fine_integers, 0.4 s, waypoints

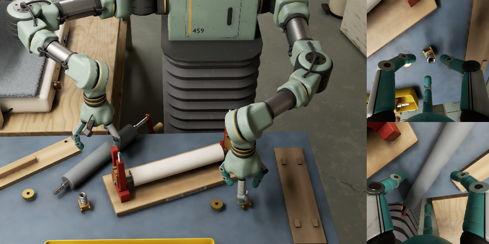R 418 -332 75, -1 0 -100, -64 -77 0, 102, tips 0 -59 146, 51 30 146, -51 29 147. L 603 55 75, -3 7 -100, -35 93 7, 58, tips 0 37 147, 32 -18 146, -32 -19 146. Base. Camera 1491 -125 1148, -73 2 -68, 2 100 1
41785,-33200,7519,-29547,10615,98,10196,0,-5906,14645,5099,2957,14649,-5104,2947,14678,60310,5483,7546,5570,-30762,-1129,5774,0,3668,14664,3215,-1803,14648,-3200,-1871,14634,0,0,0

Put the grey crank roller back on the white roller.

41999,-33217,2710,-29545,10623,90,9756,0,-5644,14645,4902,2862,14649,-4904,2847,14678,60237,5492,7504,5533,-30731,-946,5735,0,3677,14661,3228,-1800,14642,-3202,-1885,14628,-3,-18,-13
